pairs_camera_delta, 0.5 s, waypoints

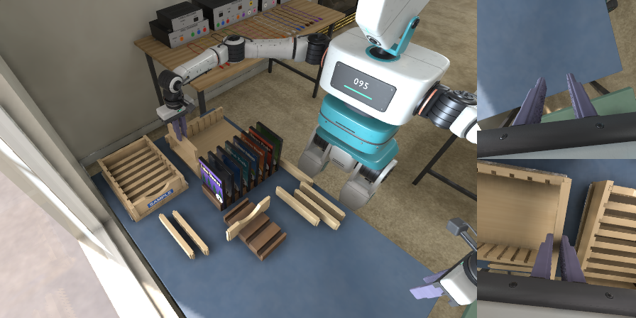R -226 -91 1081, -2 62 79, -75 51 -42, 13. L 436 301 637, -6 55 83, 87 -39 31, 38. Base. Camera 1693, -1 -64 -77

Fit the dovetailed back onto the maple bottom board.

R: position x=+1 y=+7 z=+7 grip=-13 | L: position x=+0 y=+0 z=+0 | base forward=+0 left=+0 turn_left=+0.0
